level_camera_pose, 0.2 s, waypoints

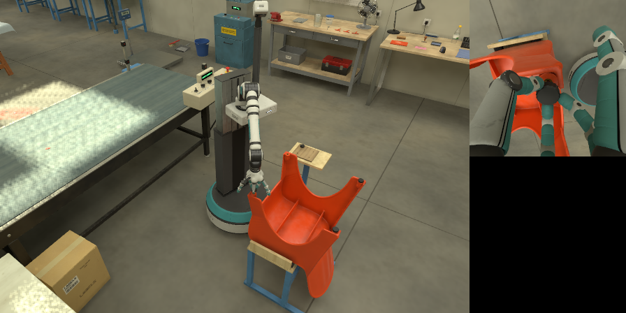R 114 1330 1371, 0 100 0, 14 0 99, 29, tips 0 -22 146, 90 -29 145, 14 19 146, -13 18 147, -88 -29 146. Base. Camera 1840, 0 62 78, 100 0 0
R528833593500600500514500599029t500500500i500500500m500500500r500500500l500500500 B500500500

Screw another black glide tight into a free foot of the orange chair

R529834593500600500514500599014t500508496i501500500m495495497r506492495
